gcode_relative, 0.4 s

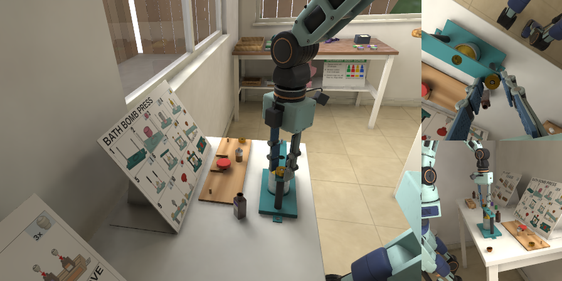R 356 -107 146, 0 -1 -100, -71 70 -1, 37. Base. Camera 387 431 533, 22 -83 -50, -97 -23 -5

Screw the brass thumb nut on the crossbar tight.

G91 G1 X-0.5 Y0.5 Z-0.9 A0.2 B0.2 C0.0 S0.0
